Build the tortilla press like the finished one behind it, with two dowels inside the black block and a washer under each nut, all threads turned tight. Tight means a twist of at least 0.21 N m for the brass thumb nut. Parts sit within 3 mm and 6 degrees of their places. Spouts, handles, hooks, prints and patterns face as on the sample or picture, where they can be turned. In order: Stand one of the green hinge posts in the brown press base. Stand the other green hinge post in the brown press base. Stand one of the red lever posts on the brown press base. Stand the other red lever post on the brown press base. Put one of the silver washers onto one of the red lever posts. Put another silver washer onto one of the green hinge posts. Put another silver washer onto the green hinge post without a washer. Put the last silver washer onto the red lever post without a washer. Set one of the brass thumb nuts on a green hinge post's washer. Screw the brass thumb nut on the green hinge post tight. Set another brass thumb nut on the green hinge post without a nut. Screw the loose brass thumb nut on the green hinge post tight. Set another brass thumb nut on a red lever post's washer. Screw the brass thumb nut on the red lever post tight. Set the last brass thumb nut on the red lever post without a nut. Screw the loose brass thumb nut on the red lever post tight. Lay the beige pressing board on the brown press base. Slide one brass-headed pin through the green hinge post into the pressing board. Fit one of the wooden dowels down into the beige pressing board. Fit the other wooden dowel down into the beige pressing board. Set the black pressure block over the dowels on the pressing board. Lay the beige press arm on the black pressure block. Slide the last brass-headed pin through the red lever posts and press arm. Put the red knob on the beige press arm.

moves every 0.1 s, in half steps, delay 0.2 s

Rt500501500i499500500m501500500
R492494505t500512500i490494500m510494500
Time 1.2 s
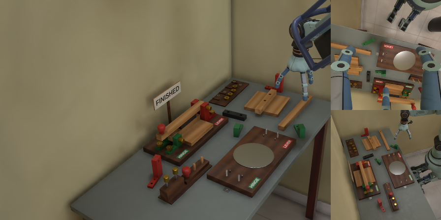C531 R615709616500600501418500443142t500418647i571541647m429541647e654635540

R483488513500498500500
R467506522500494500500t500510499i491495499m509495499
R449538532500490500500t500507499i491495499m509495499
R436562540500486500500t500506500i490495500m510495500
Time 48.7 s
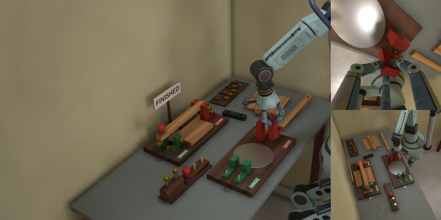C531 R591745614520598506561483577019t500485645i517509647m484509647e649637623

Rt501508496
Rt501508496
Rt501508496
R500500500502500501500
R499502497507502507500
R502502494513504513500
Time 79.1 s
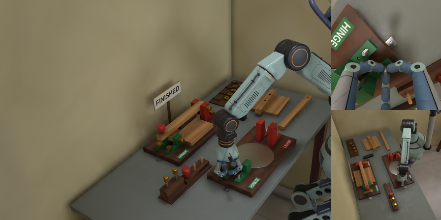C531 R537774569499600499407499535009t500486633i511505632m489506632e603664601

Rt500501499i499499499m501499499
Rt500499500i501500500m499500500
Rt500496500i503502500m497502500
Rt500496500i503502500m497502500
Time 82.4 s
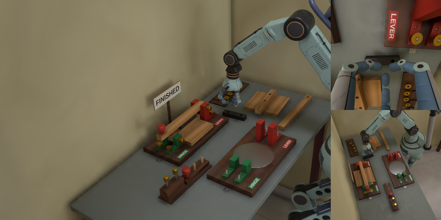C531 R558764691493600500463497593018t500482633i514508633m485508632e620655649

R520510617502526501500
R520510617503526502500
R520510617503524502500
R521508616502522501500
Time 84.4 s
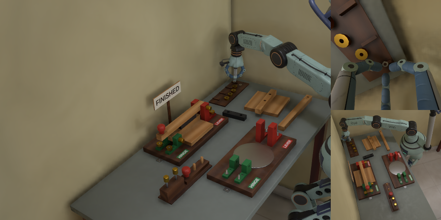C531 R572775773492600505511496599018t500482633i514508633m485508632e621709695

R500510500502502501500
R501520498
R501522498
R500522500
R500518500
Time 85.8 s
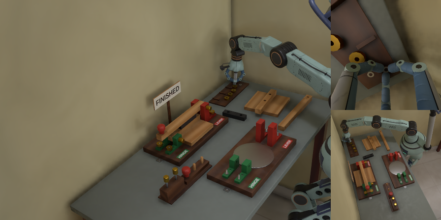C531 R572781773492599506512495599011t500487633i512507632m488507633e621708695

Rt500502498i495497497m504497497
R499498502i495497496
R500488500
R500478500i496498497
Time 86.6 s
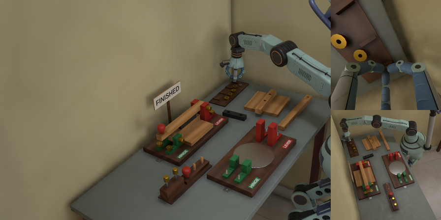C531 R572775772492599506512495599009t500487632i511506632m489506632e621706694

hold
R500500500
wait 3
R498488485
R495480466501498498500
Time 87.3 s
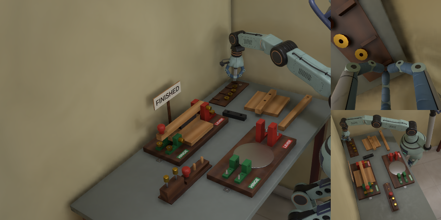C531 R572775773492599506512495599009t500487632i511506632m488507632e621706695

R492480442501494498500
R489490420500490500500
R489492398500484500500m503498498
R488492388498482499500t500502498i498498498
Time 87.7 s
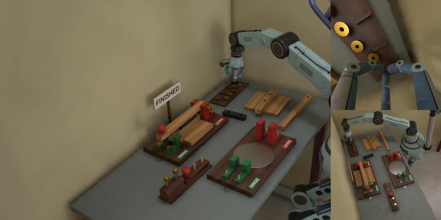C531 R571772760492599506508494600009t500487632i511506632m488507632e620688685

R488492381498478499500i497498498
R487492378498476499500m503497498
R486492380497474498500
R485492382497472498500
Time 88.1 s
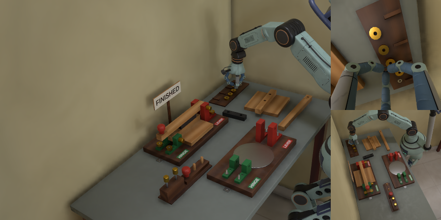C531 R568770735491599505492494599009t500487632i511506632m488506632e620669670

R485494379498470499500
R486492380498468499500
R486492380497468498500
R485492382497466498500
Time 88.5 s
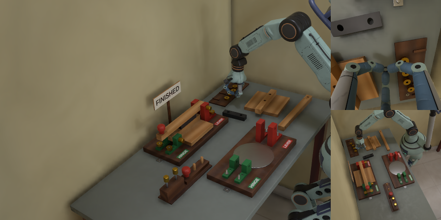C531 R565768708491600503469494595009t500487632i511506632m488506632e621658655

R485492382499464497500
R486492384499466497500
R485492382497466498500
R485492382497464498500
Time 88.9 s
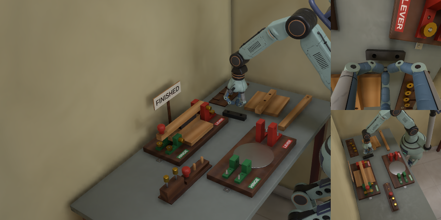C531 R562766682492600501446495584009t500487632i511506632m488506632e624651643

R485492382498462499500
R484492383498464499500
R484490381498464499500
R485492382498464499500
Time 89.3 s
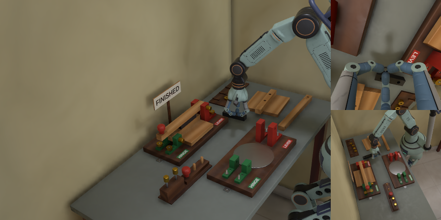C531 R559765655494600499424496565009t500487632i511506632m488506632e626647634

R484492381498464499500
R484492381498466499500
R484492381498468499500
R485492382498468499500t500503498i498498498
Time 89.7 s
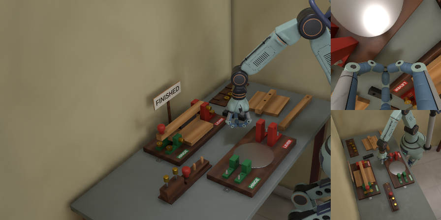C531 R556763628495600497410497542009t500487632i511506632m488506632e626646626

R485492382498470499500
R485492382498472499500
R484492383498474499500
R484492381498474499500
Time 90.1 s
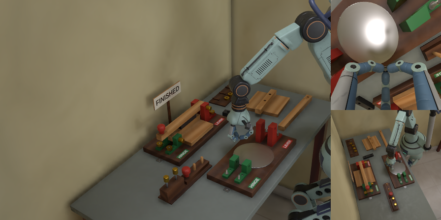C531 R553761602497600497402497520009t500487632i511506631m488506632e623647619

R485492386498478499500
R486494392498480499500
R487496402498484499500
R488500411497488501500
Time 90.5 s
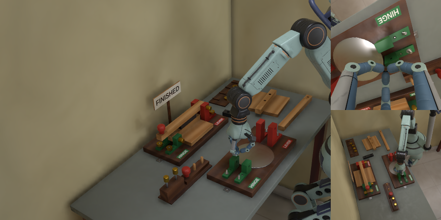C531 R550759576498600496400498503009t500487632i511506631m488506632e618650609

R492516431497492501500i499498499
R496532455500494500500
R496540476m502498498
R498538492t500502499i499499500
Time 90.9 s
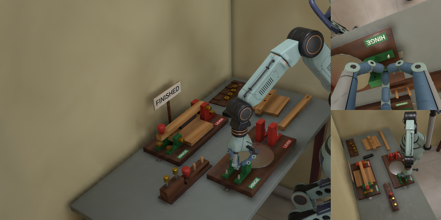C531 R549762561499600496400499495009t500487632i511505632m488506632e613655601

R500524500497500501500
hold
R500502500m502498499
R500502500
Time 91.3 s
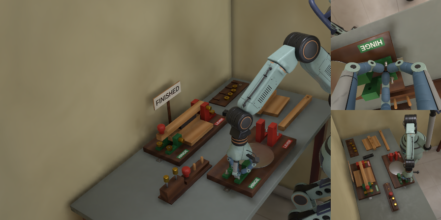C531 R548768560499600495400499495009t500487632i511505632m488506632e611657600

hold
hold
hold
R497502501502500501500
R497504501503500502500
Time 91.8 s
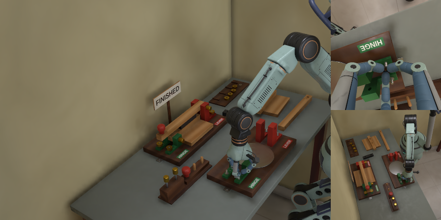C531 R548768560499600495400498495009t500487632i511505632m488506632e611657600

R498506499
R500506500
R500508500
R500512500
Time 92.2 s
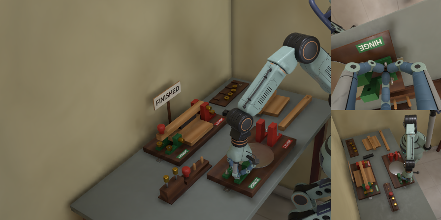C531 R548769560498600497400498495009t500487632i511505632m488506632e610658600

R500516500
R500516500
R500516500
R500514500
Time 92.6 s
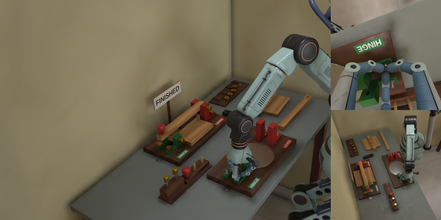C531 R548772560498600497400498495009t500487632i511505632m488506632e609659599

R500508500
hold
hold
Rt500501499i499500499m501498499
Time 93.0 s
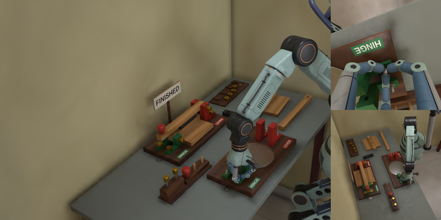C531 R548774560498600497400498495009t500487632i511505632m488506632e608660599

Rm500499500
Rt500499500i501501500m499501500
Rt500497500i503502500m497502500
Rt500496500
Ri503502500
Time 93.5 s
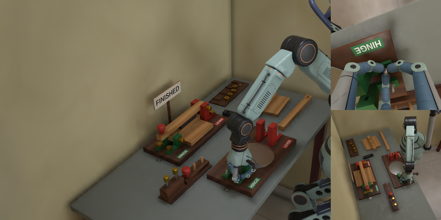C531 R548774560498600497400498495012t500486632i512506632m487507632e608660599

R500496500
R499476502
R500450504
R504428517i500501501
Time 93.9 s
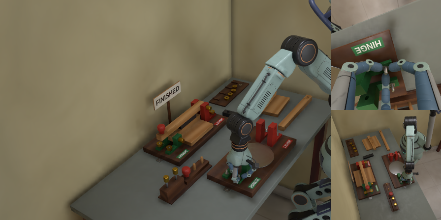C531 R548772560498600497400498495017t500483632i515508632m485508632e609659599

R506422535500502500500
R511440569500504500500
R517466601501508498500
R519488619501512498500
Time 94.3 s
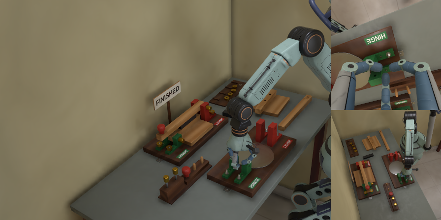C531 R549757568497600496400497497018t500483632i515509633m485508632e617651606

R520502622503512499500
R520508622503514499500
R519508619501516498500
R518508621501516498500
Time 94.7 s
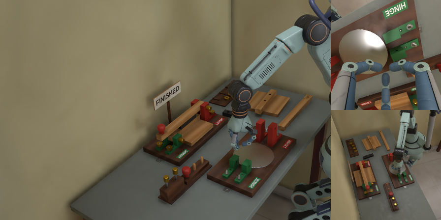C531 R554756595497600497400498506018t500483632i515509633m485508632e625646617

R520508622503518499500
R520508622503520499500
R520508622503520499500
R519508619503520499500
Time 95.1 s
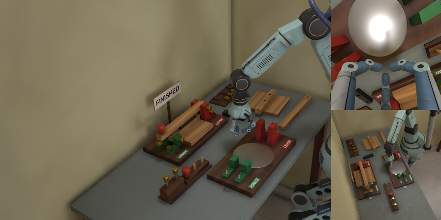C531 R558758622498600497402498520018t500483632i515509633m485508632e629644624

R519508619503522499500
R518508621503522499500
R518508621503522499500
R517508622503522499500
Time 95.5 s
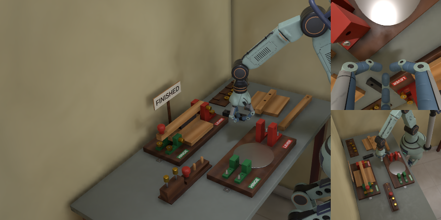C531 R562760649498600498406498535018t500483632i515509633m485508632e629645631

R517508622503522499500
R518510621501524498500
R518508621501522498500
R517508622503522499500
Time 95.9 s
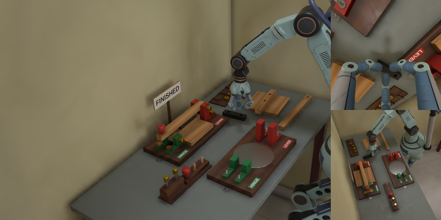C531 R566761676498600499414499551018t500483632i515509633m485508632e627648640

R519508619503522499500
R519508619503520499500
R520508622503520499500
R519510623503520499500
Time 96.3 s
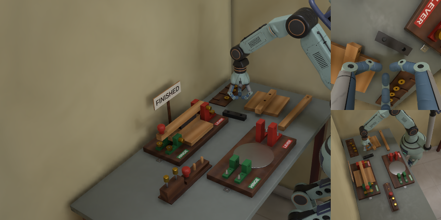C531 R570763703498600500423499564018t500483632i515509633m485508632e624655652

R519508623501518498500
R518508621500516500500
R520508622502516501500
R520508617503516499500
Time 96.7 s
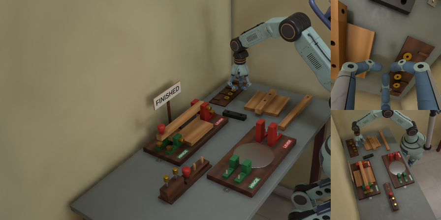C531 R574764730499600499433500574018t500483632i515509633m485508632e622666668

R519508612503514499500
R514510604502510501500
R513512591502508501500
R510524570
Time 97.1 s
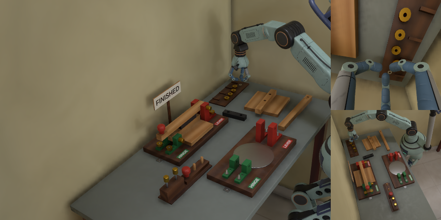C531 R578766755499600500441500581018t500483632i515509633m485508632e622682683

R506536546503504499500
R503542525
R501538510
R499524502
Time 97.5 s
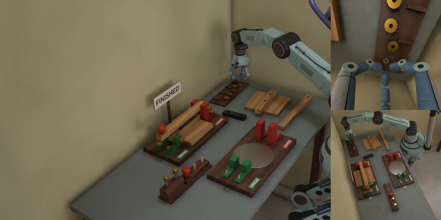C531 R579773766500600500444500583018t500483632i515509633m485508632e622697691

R500510500
hold
hold
hold
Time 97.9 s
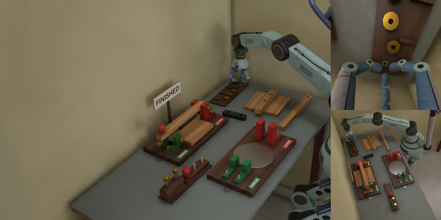C531 R579777766499600501444499583018t500483632i515509633m485508632e622698692

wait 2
R501510498
R502520497497500501500
R502522497
R501520498
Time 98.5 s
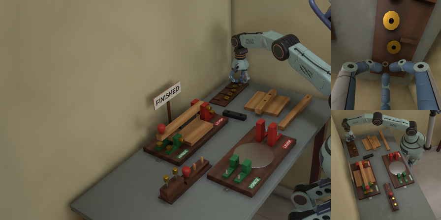C531 R580779766499600500444499583018t500483632i515509633m485508632e622698692

R500516500
R500512500
R500506500
R500502500
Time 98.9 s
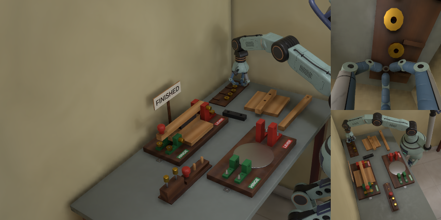C531 R580782766499600500444500583018t500483632i515509633m485508632e622700693

hold
Rm500501500
Rt500505500i496497500m504498500
hold
Ri496497500m504498500
Rt500504500i496498500m504498500
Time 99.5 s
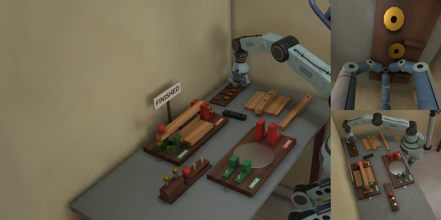C531 R580783766499600500444500583011t500486632i512507633m488507632e622700693

Rt500499500i499500499m501500499
Rt500502498i496498497m504498497
R500500500i495497496m505497496
R500484500t500503498
R500468500m504498497
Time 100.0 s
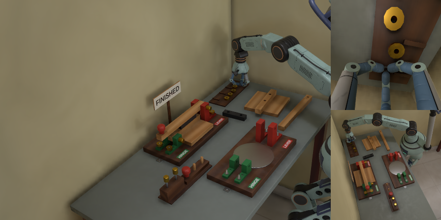C531 R580783766499600500444500583010t500487632i511506633m489506632e622700693

R500454500
R500454500
R500470500
hold
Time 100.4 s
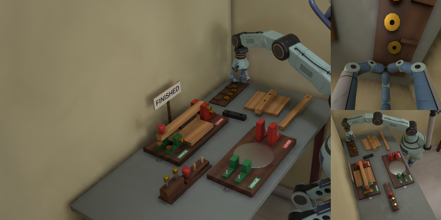C531 R580774766499600500444500583010t500487632i511506633m489506632e622696692

hold
hold
B496501500
B484505501
B468508502
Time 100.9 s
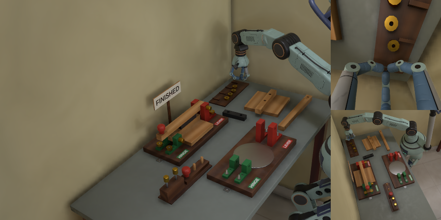C531 R580773766499600500444500583010t500487632i511506633m489506632e623696691

B457511503
B455512503
B462510503
B477506502
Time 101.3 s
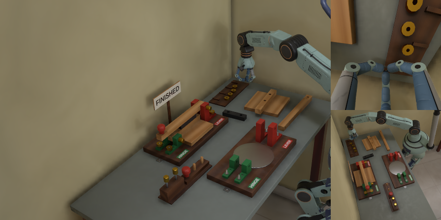C531 R591773756499600500443500582010t500487632i511506633m489506632e636696681

hold
hold
hold
hold
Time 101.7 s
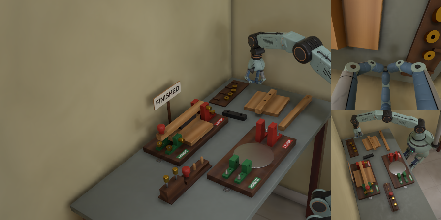C531 R598773750499600500443499582010t500487632i511506633m489506632e641696677

hold
hold
hold
R501498477500496500500
